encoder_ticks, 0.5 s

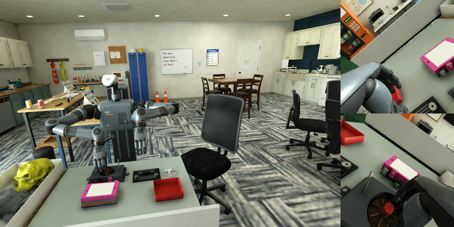R joints 68 56 -77 123 40 -74 91, 555 -40 869, 1 9 -100, 100 -1 1, 37, tips 16 20 123, 26 73 125, 6 74 124, -15 74 121. L joints 71 74 -61 117 63 -72 62, 619 185 992, 1 0 -100, -100 2 -1, 37, tips 17 -20 124, 26 -73 125, 6 -74 124, -15 -74 121. Torso joints 561. Base. Camera 1587 236 1491, -95 14 -28, 15 99 -4
2821,2688,1173,3444,2502,1211,3089,37,16,20,123,26,73,125,6,74,124,-15,74,121,2854,2891,1352,3376,2766,1234,2754,37,17,-20,124,26,-73,125,6,-74,124,-15,-74,121,561,0,0,2048

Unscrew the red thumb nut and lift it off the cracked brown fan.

2816,2658,1154,3458,2471,1186,3127,37,16,20,123,26,73,125,6,74,124,-15,74,121,2853,2894,1352,3378,2766,1236,2753,37,17,-20,124,26,-74,125,6,-73,124,-15,-74,121,561,0,0,2048
